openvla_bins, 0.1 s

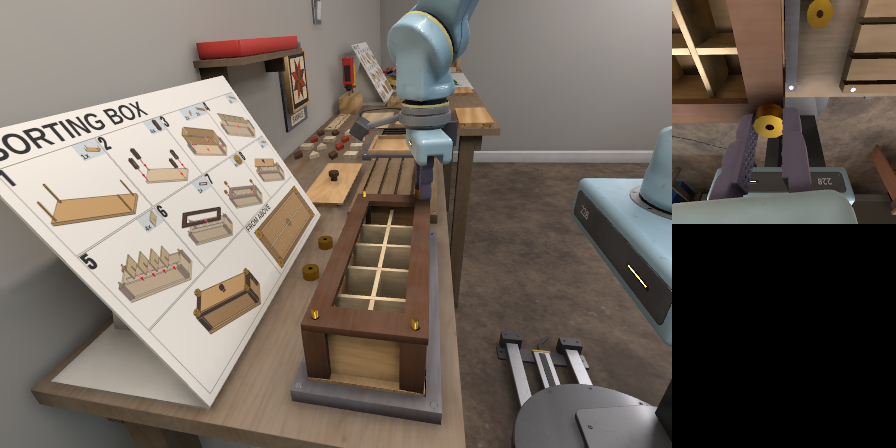R 129 -60 556, 7 89 45, 2 -45 89, 22. Base. Camera 297, -7 -89 -46

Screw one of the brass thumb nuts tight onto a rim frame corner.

128 128 128 128 128 128 1 128 128 128
